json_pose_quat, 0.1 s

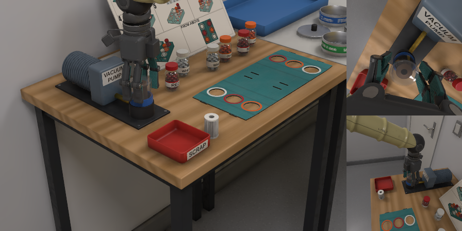R 935 48 75, 0 -1 -100, 39 -92 1, 70. Camera -9 778 697, 65 -57 -51, -67 -74 -3
{"arm": {"position": [0.935, 0.048, 0.075], "rotation": [0.003, 0.980, 0.197, -0.001], "gripper": 0.070}}

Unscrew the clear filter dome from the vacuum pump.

{"arm": {"position": [0.934, 0.048, 0.076], "rotation": [0.003, 0.980, 0.197, 0.003], "gripper": 0.030}}
